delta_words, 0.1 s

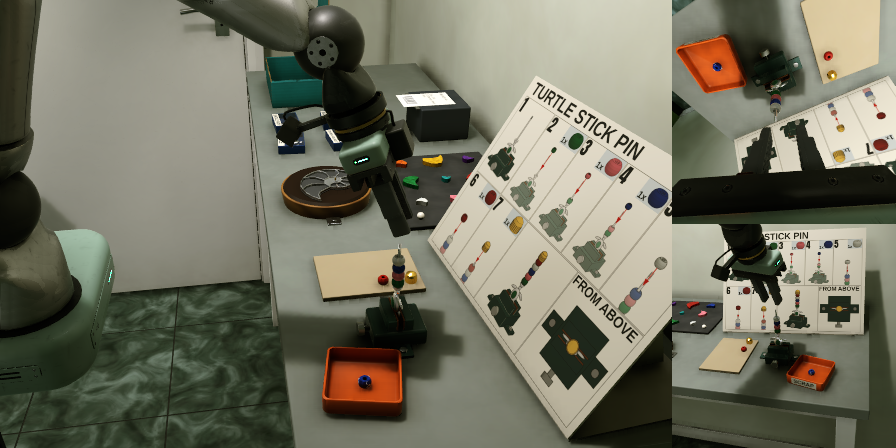R 77 388 682, 38 92 -6, 18 0 98, 28. Camera 1436, 0 50 86, 100 0 0

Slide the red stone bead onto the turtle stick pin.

R left 3 down 5 away 37 ccw 2
